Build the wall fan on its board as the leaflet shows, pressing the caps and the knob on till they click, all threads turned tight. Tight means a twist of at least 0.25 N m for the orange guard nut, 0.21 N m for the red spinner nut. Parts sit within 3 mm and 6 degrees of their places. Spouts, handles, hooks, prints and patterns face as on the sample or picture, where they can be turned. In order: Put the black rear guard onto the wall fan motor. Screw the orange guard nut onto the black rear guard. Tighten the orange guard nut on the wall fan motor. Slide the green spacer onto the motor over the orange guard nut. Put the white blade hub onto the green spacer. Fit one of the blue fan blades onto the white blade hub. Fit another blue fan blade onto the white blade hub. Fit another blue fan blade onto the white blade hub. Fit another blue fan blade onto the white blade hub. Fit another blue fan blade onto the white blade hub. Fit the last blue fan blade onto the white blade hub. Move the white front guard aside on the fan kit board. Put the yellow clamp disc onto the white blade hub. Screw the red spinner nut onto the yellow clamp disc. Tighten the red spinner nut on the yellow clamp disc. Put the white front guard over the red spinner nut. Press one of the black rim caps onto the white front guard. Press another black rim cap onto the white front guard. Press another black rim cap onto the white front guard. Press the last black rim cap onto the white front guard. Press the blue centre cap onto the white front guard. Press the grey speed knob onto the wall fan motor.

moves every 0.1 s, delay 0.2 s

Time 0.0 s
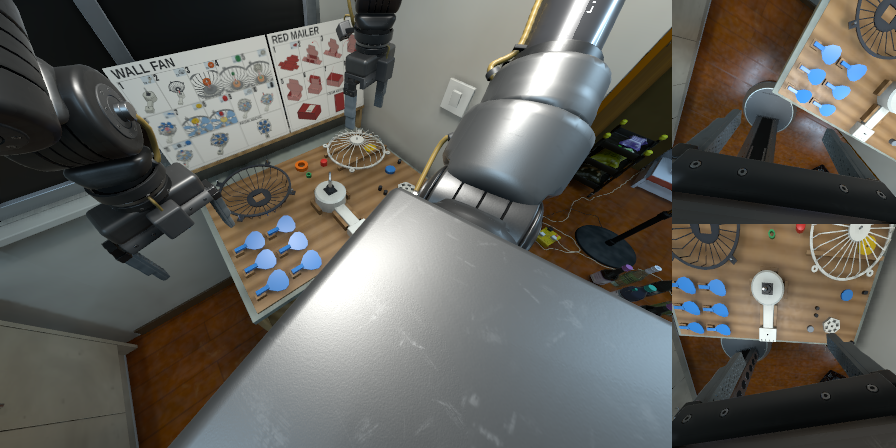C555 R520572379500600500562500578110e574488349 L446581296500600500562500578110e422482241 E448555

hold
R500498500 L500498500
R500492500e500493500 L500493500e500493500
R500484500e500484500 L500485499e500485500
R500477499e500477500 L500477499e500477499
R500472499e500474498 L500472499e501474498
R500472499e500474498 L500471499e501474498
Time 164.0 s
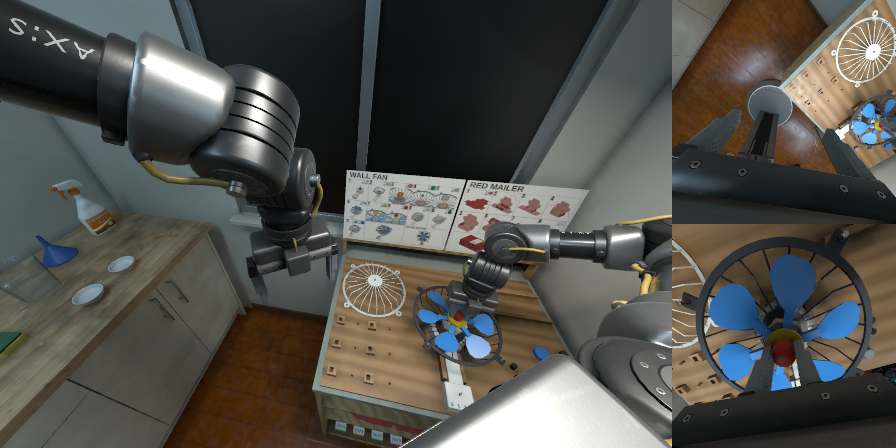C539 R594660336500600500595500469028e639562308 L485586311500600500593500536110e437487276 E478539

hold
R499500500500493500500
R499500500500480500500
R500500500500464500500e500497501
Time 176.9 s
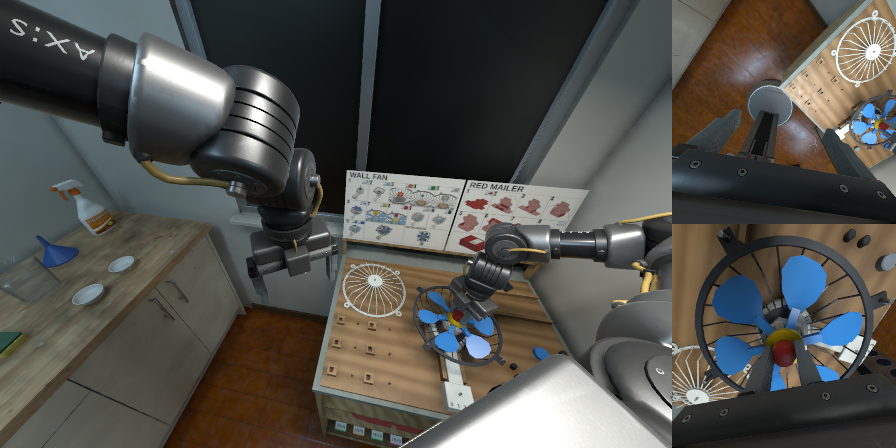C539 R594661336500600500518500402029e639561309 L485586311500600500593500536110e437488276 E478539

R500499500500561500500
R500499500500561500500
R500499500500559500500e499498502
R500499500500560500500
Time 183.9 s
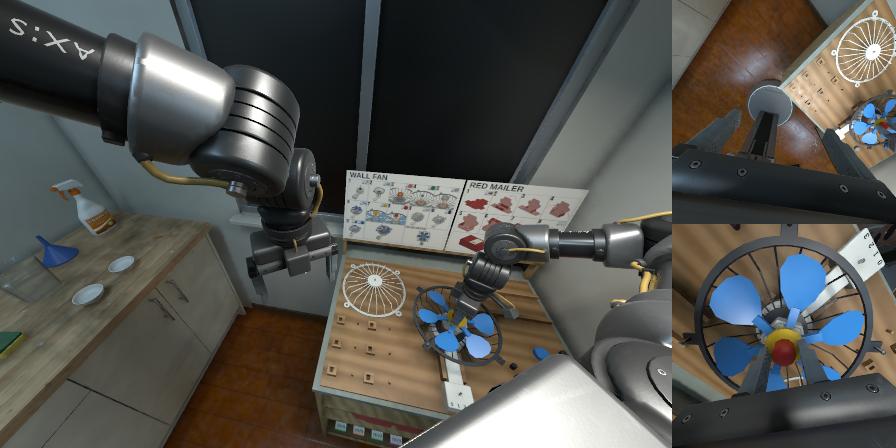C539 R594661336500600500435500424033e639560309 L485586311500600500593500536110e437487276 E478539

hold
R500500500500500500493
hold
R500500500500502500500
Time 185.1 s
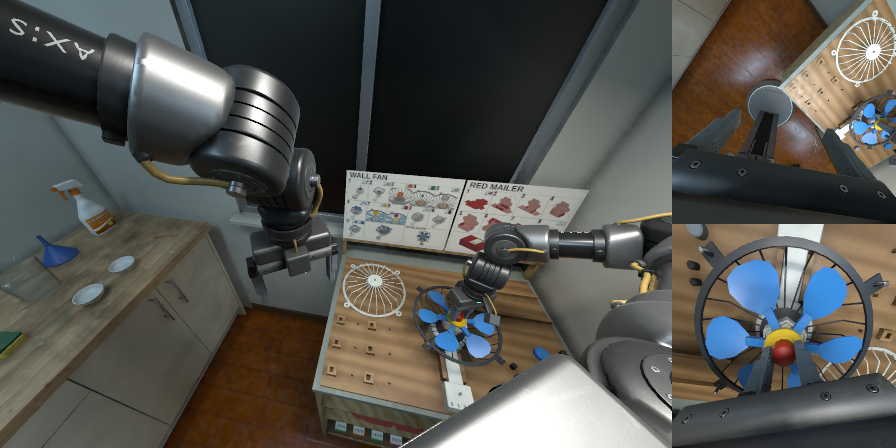C539 R594661336500600500400500501028e639561309 L485586311500600500593500536110e437487276 E478539

R500500500500557500500
R500500500500557500500e500498501
R501500500500557500500
R501500500500557500500
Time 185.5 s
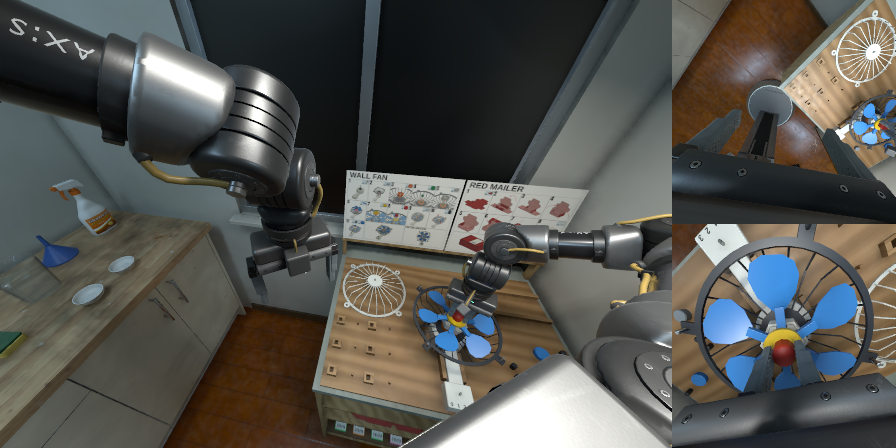C539 R594661336500600500429500570028e639561309 L485586311500600500593500536110e437487276 E478539

R501500500500557500500
R501500500500557500500
R501500500500557500500
R501500500500556500500
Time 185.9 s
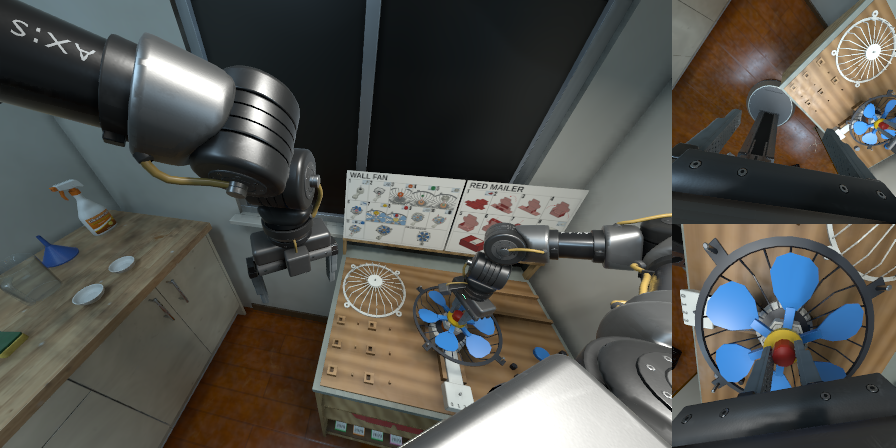C539 R594661336500600500496500600028e639561309 L485586311500600500593500536110e438488276 E478539

R501500500500549499500
R500500500500541499500
R500500500500533500500
R500500500500529500500e500498501
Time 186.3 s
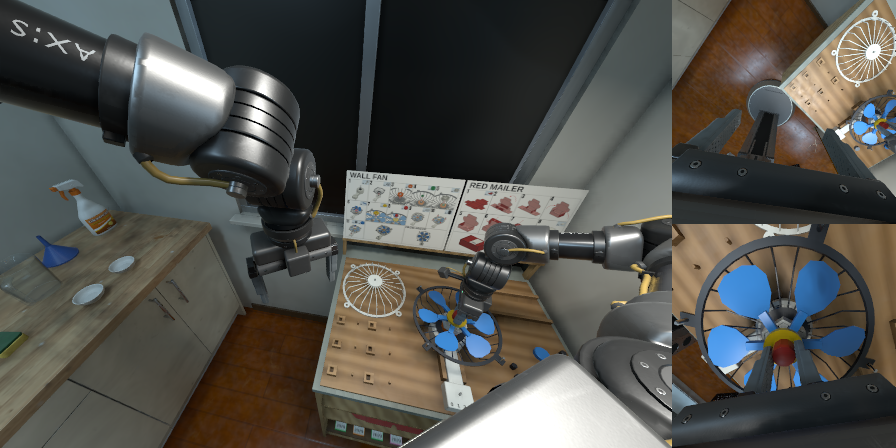C539 R594661336500600500558500582028e639562309 L485586311500600500593500536110e438488276 E478539

R500500500500527500500
R500500500500526500500
R500500500500518500500
hold
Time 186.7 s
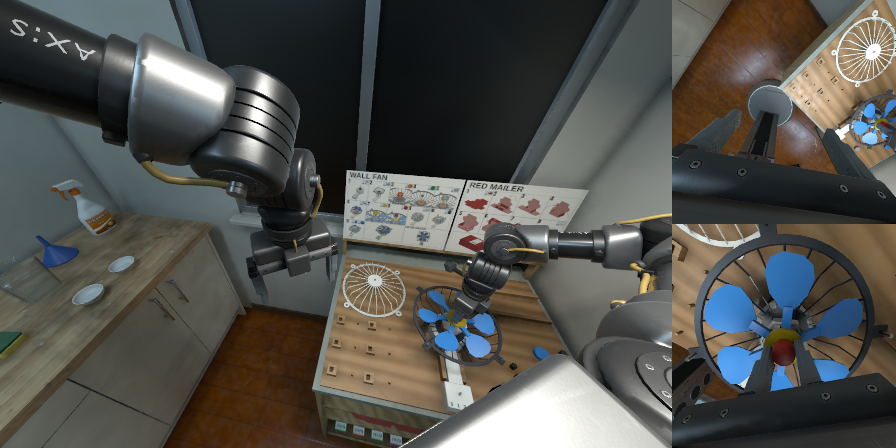C539 R594661336500600499582500557028e639561309 L485586311500600500593500536110e438488276 E478539

R500500500500503500504
hold
hold
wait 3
R500500500501501500538
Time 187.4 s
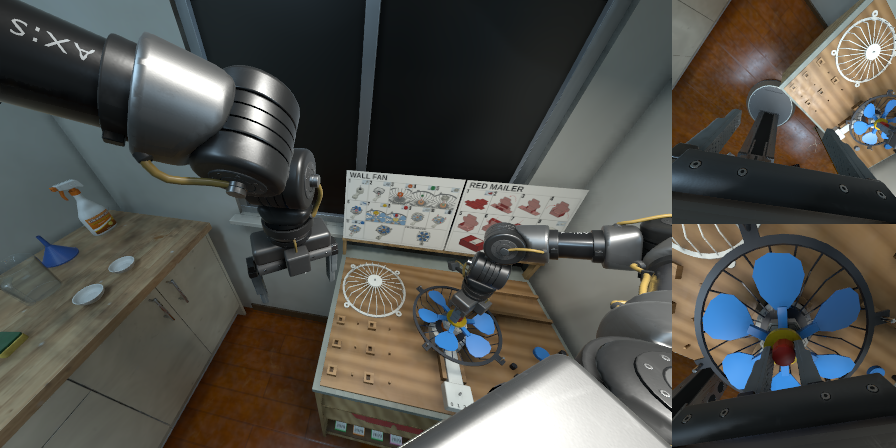C539 R594661336500600499586500551028e639562309 L485586311500600500593500536110e437488276 E478539

hold
R500500499500501500500
hold
hold
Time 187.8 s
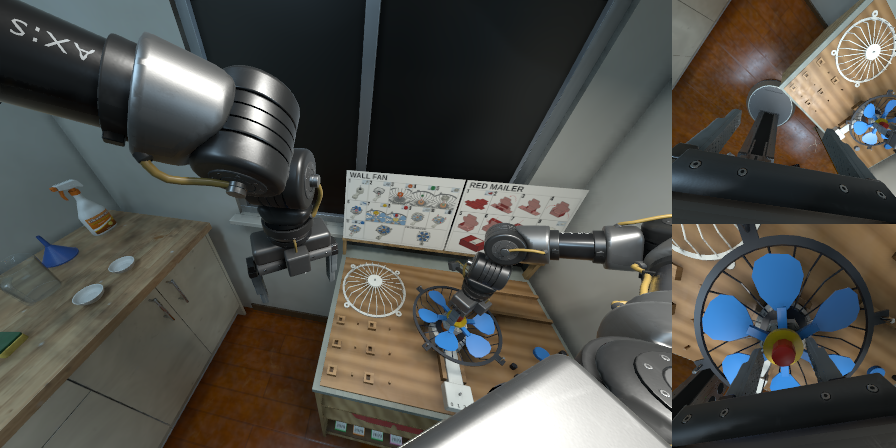C539 R594661336500600500586500550066e639562309 L485586311500600500593500536110e437488276 E478539

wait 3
R500501500
R500503500
R500504500
R500505500
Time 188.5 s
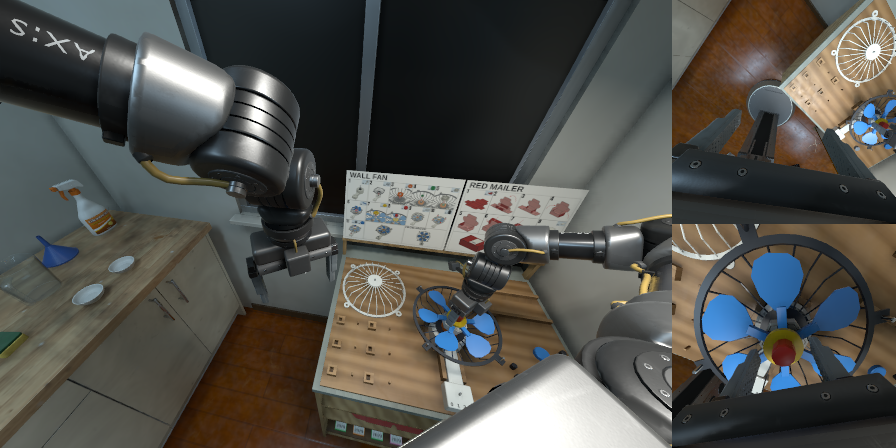C539 R594661336500600500587500550066e639562309 L485586311500600500593500536110e437488276 E478539

R500504500
hold
hold
hold
